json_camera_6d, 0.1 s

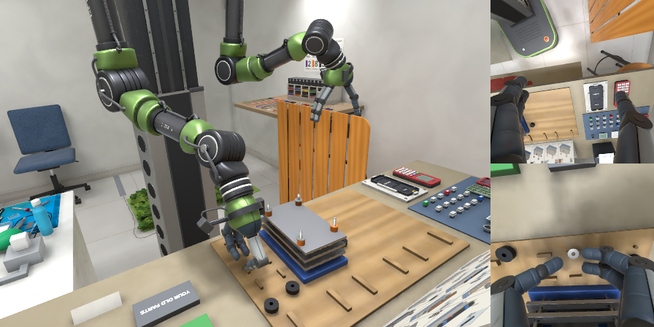R 2 200 578, 6 93 37, -49 -30 82, 24, tips 0 -21 130, 12 20 131, -12 20 130. L 285 -155 896, 7 92 37, 96 -16 22, 126, tips 0 75 145, 12 -74 147, -12 -74 147. Base. Camera 429, -7 -93 -37
{"right": {"position": [0.002, 0.200, 0.578], "rotation": [-0.868, 0.237, -0.436, -0.492, -0.296, 0.819], "gripper": 0.024, "thumb": [0.000, -0.021, 0.130], "index": [0.012, 0.020, 0.131], "middle": [-0.012, 0.020, 0.130]}, "left": {"position": [0.285, -0.155, 0.896], "rotation": [-0.261, -0.346, 0.901, 0.963, -0.160, 0.217], "gripper": 0.126, "thumb": [0.000, 0.075, 0.145], "index": [0.012, -0.074, 0.147], "middle": [-0.012, -0.074, 0.147]}, "base": [0.000, 0.000, 0.000]}

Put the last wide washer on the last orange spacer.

{"right": {"position": [0.003, 0.215, 0.584], "rotation": [-0.868, 0.238, -0.435, -0.491, -0.294, 0.820], "gripper": 0.024, "thumb": [0.000, -0.021, 0.130], "index": [0.012, 0.020, 0.130], "middle": [-0.012, 0.020, 0.130]}, "left": {"position": [0.286, -0.155, 0.896], "rotation": [-0.261, -0.346, 0.901, 0.963, -0.160, 0.218], "gripper": 0.126, "thumb": [0.000, 0.075, 0.145], "index": [0.012, -0.074, 0.147], "middle": [-0.012, -0.074, 0.147]}, "base": [0.000, 0.000, 0.000]}
